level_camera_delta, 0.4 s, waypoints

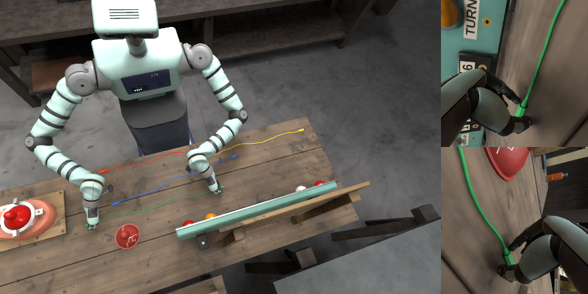R -462 1116 143, -46 87 -18, 30 -4 -95, 14, tips 11 20 104, 13 57 105, 5 37 63. L 78 1116 308, 49 86 12, -29 4 96, 13, tips 13 -21 104, 13 -57 105, 5 -37 63. Base. Camera 1128, 7 91 42, 100 -8 0

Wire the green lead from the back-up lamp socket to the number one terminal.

R499502500500500500486t503523493i503479492m500500495 L500502500500500500487t502482495i502519494m500500496 B500500500
